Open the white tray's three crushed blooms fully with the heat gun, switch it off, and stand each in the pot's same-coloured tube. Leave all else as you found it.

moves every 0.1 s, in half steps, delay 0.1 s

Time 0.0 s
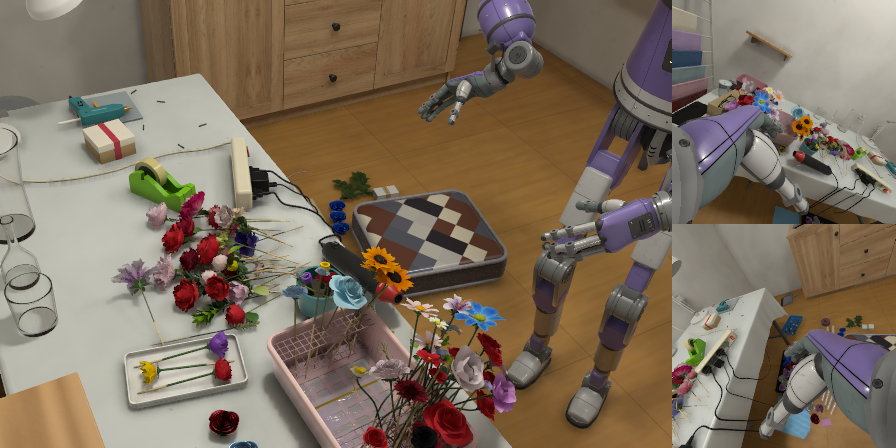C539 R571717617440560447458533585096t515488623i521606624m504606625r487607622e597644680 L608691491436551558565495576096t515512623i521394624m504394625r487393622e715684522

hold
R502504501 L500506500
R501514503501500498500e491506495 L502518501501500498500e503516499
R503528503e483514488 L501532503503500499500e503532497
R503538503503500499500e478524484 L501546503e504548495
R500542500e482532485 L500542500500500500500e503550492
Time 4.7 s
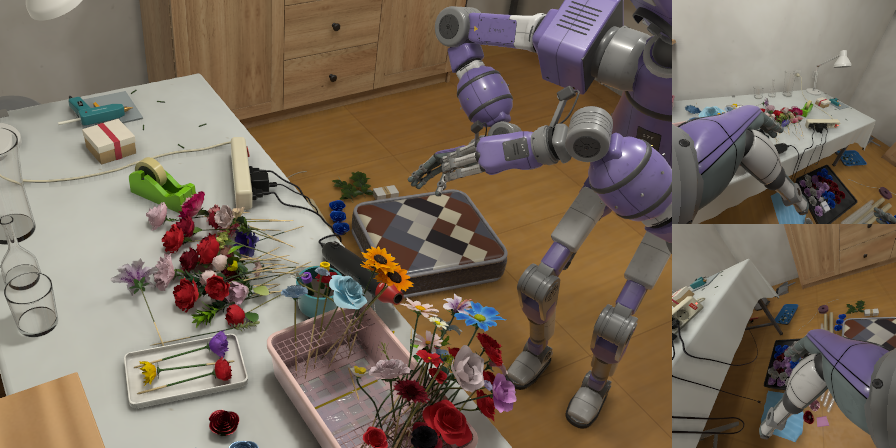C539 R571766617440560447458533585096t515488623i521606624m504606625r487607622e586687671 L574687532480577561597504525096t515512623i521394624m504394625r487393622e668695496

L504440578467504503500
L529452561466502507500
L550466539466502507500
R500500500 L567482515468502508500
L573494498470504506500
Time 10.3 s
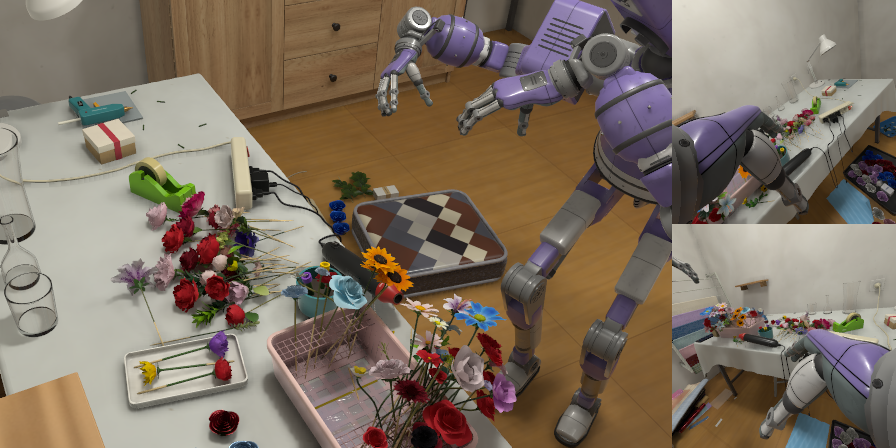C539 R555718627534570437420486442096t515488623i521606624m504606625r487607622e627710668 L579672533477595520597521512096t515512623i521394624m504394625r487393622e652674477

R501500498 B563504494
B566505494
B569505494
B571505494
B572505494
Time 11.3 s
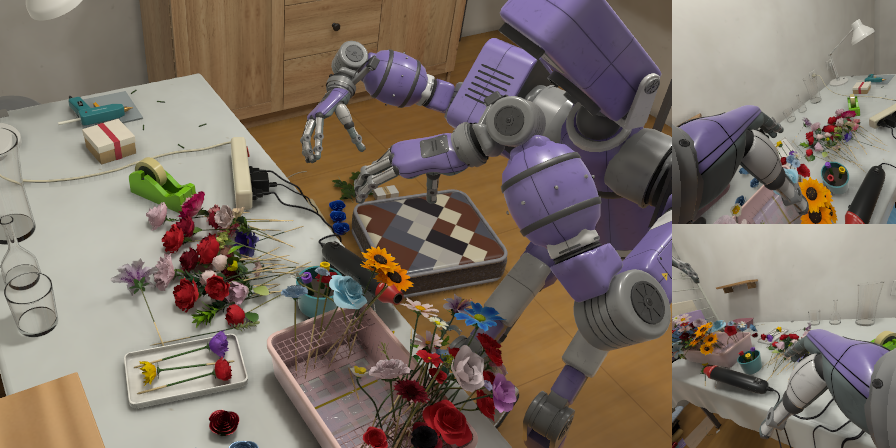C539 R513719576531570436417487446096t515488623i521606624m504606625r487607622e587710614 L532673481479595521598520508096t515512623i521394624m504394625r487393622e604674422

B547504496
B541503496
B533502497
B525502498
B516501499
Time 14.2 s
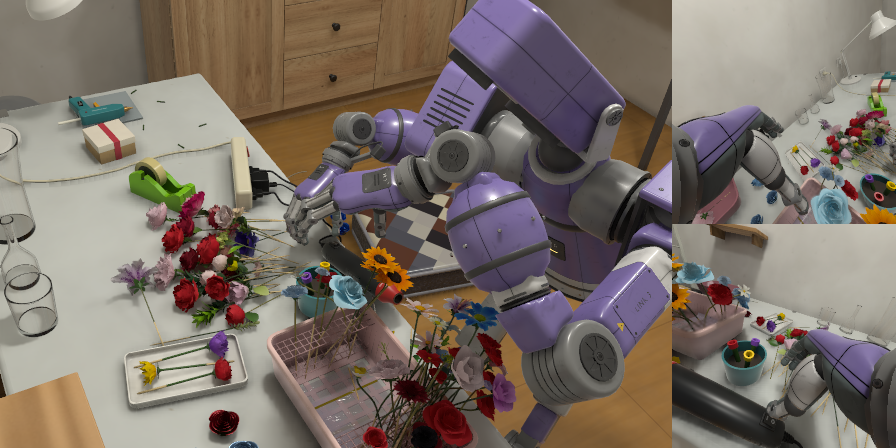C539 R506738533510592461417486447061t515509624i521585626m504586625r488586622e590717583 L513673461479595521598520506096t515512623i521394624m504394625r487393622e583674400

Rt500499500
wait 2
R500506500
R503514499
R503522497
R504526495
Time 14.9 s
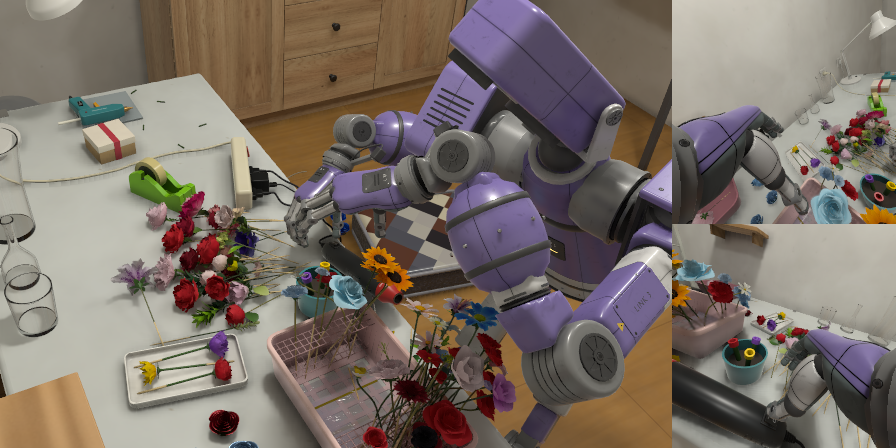C539 R507740532510592461417486447062t515508624i521585626m504585625r488586622e590718582 L513673461479595521598520506096t515512623i521394624m504394625r487393622e583675400

R503520497
R503512499
R500496500
R499480502496500499500
R503470503486498493500
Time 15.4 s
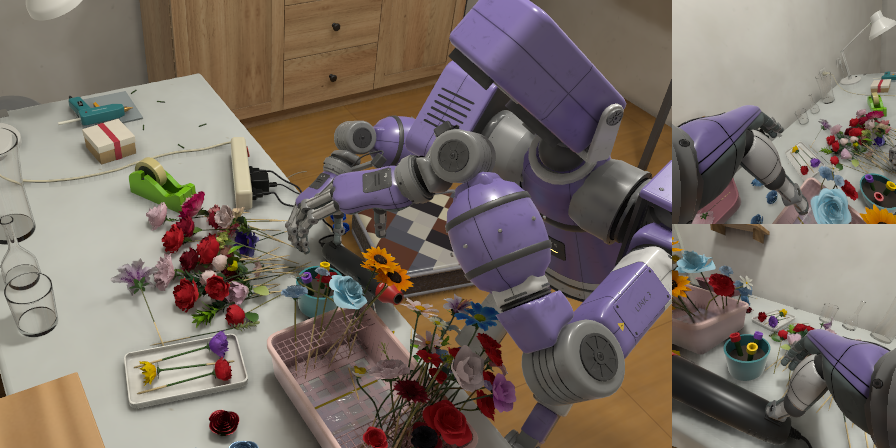C539 R507743532510592461417487447062t516508624i521585626m504585625r488586622e591718581 L513673461479595521598520506096t515512623i521394624m504394625r487393622e583675400

R508468501478496486500
R511470498473496482500e489502502
R514474496471496481500
R514480496472496484500
R510486497479496488500
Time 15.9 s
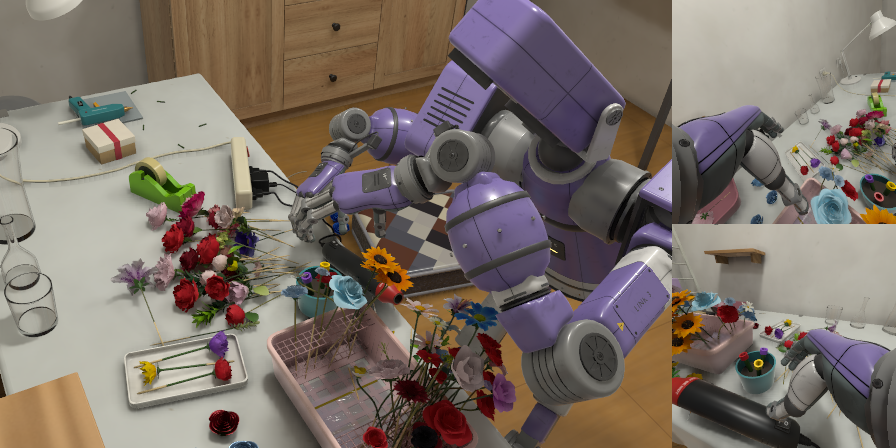C539 R510734531522580445416487447062t515508624i521585626m504585625r488586622e589718583 L513673461479595521598520506096t515512623i521394624m504394625r487393622e583674400

R504492499489498494500
hold
hold
hold
R510508495498500499500t500503500i500499500m500499500r500498500
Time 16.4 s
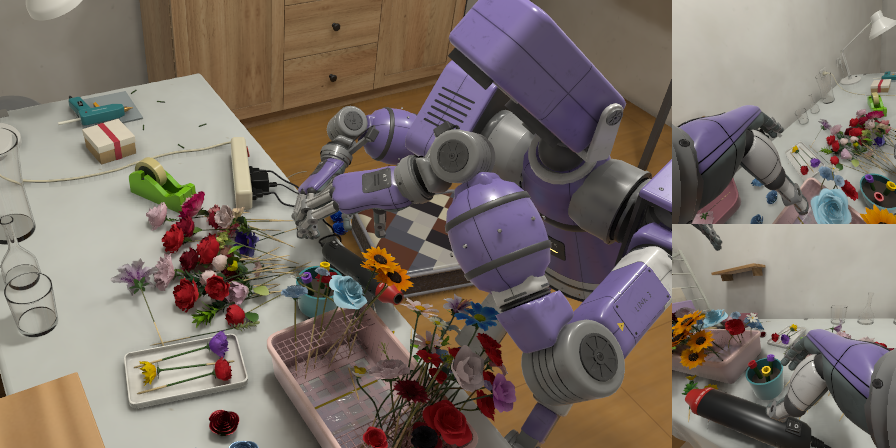C539 R511732531527573438416486447062t515508624i521585626m504585625r488586622e589718582 L513673461479595521598520506096t515512623i521394624m504394625r487393622e583674400

R523518489t501513500i500493500m500496500
R541530481497500497500t500505500i500498500m500499500
R551540476495498496500t501515498i500491499m500494499
R547548476495498496500t499494500i500503500m500501500
R534550482i500503500m500501500
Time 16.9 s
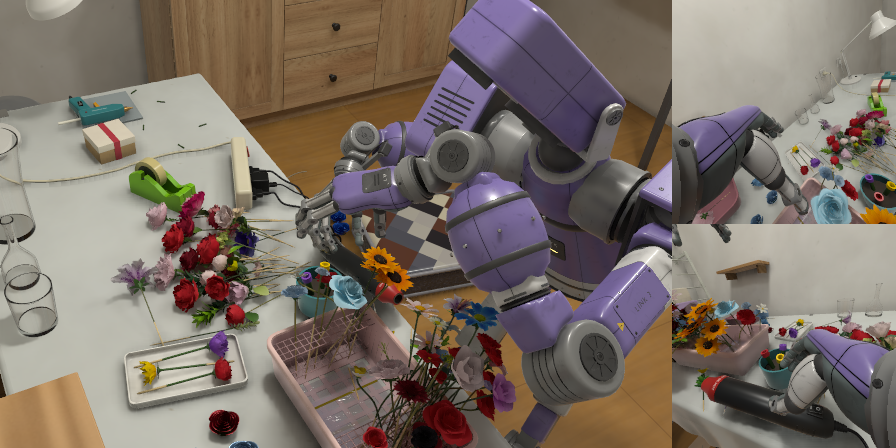C539 R521739526529571435417486447045t516520624i521579625m504581625r488584622e597720577 L513673461479595521598520506096t515512623i521394624m504394625r487393622e583674400

R519548488e520500486
R510542491e509490505
R504528495e502486513
R501514498e500488513
R500506500e499492508
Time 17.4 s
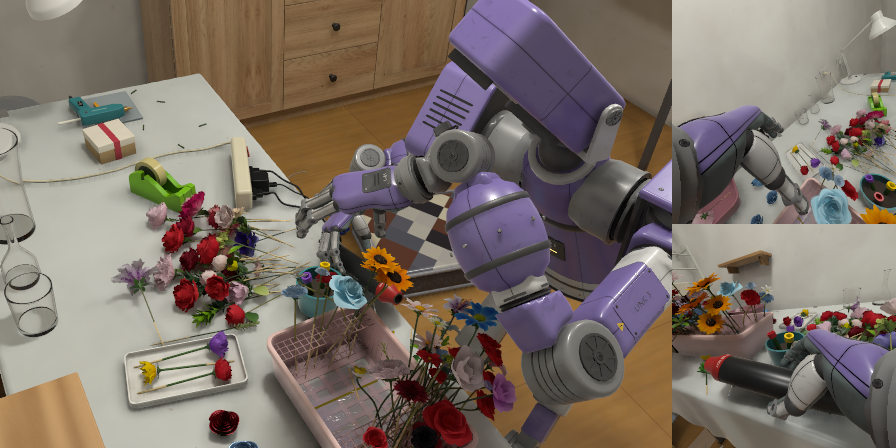C539 R524750524530570435417486447058t515511625i521583626m504583625r488584622e602719575 L513673461479595521598520506096t515512623i521394624m504394625r487393622e583675400

R500502500498500499500
hold
R500500500500500500500t500503500i500497500m500498500r500497500
Rt500505500i500495500m500495500r500495500
Rr500495500
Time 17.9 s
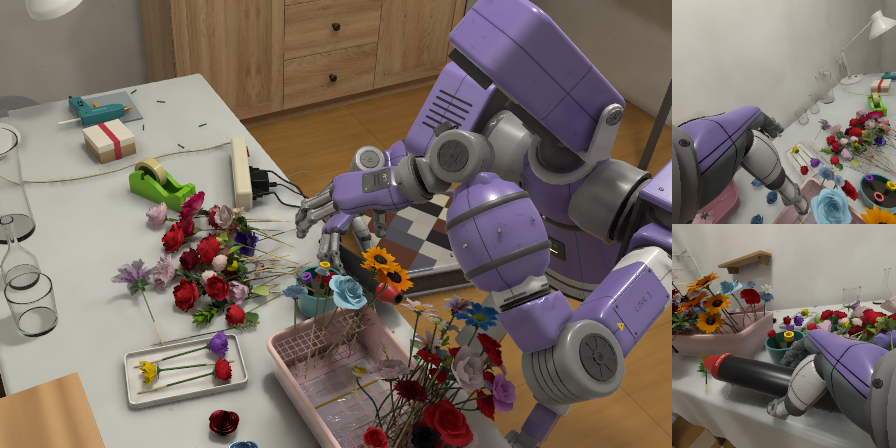C539 R525750523530570435417486447056t515511625i521582626m504583625r488583622e602718575 L513673461479595521598520506096t515512623i521394624m504394625r487393622e583675400

Rt500504500i500495500m500495500r500495500
Rt500504500i500495500m500495500r500495500
Rt500504500i500495500m500495500r500495500
Rt500504500i500499500m500495500r500495500
Rt500501500i500498500m500501500r500495500
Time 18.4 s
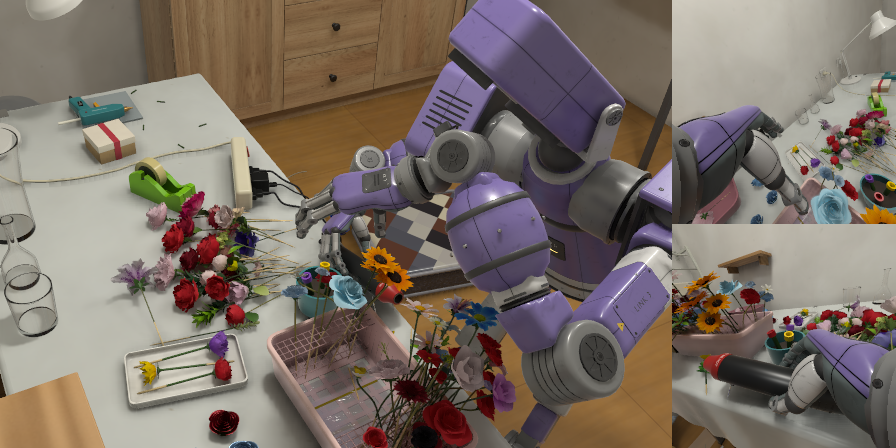C539 R524750523530570435417486447044t515517625i521576626m504575625r488575622e602718575 L513673461479595521598520506096t515512623i521394624m504394625r487393622e583675400

Rt501512498i500492499m500498500
Rt502524494i500485497m500494498
Rt503532491i499481496m500491498r500495499
hold
R500496500t502532491i499480495m500490498
R500488500r500495499
R500476500i500480495e500482519
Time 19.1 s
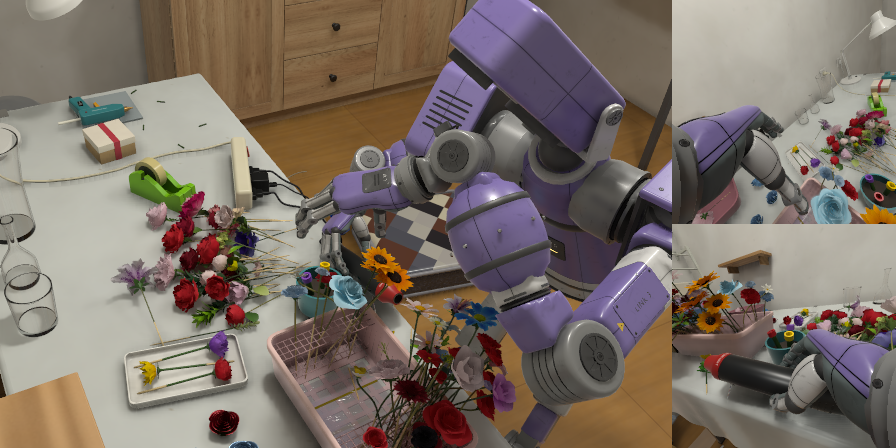C539 R525750524530570435417486447040t515519624i521575626m504574625r487571622e602718575 L513673461479595521598520506096t515512623i521394624m504394625r487393622e583675400

R500470500t503532490e496472528
R500470500e497472527
R500480500
R500492500
hold
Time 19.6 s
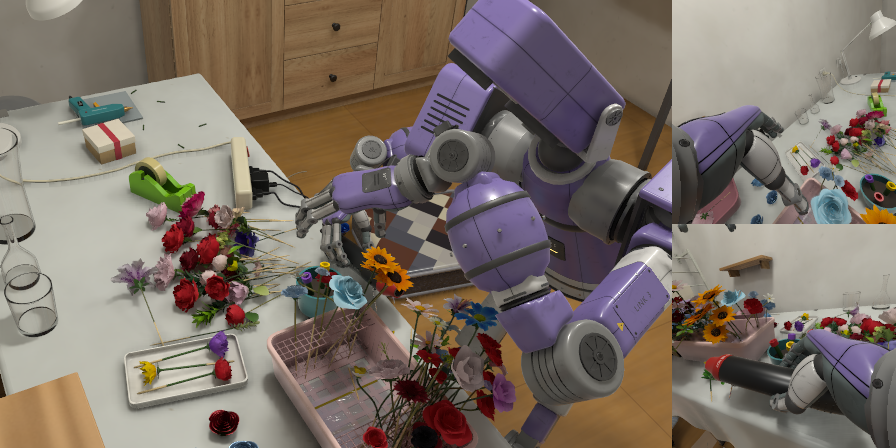C539 R525744524530570435417486447040t515519624i521575625m504574625r487571622e602713581 L513673461479595521598520506096t515512623i521394624m504394625r487393622e583674400

hold
hold
hold
hold
hold
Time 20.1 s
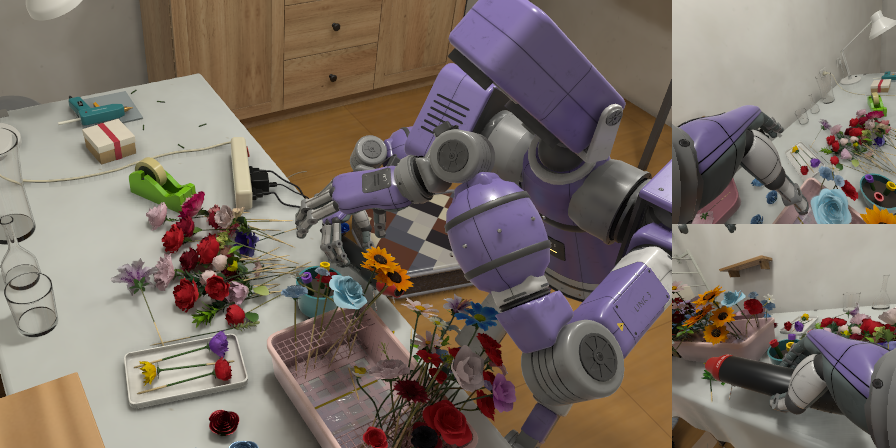C539 R524744523530570435417486447040t515519624i521575625m504574625r487571622e602713580 L513673461479595521598520506096t515512623i521394624m504394625r487393622e583675400

hold
hold
hold
hold
hold
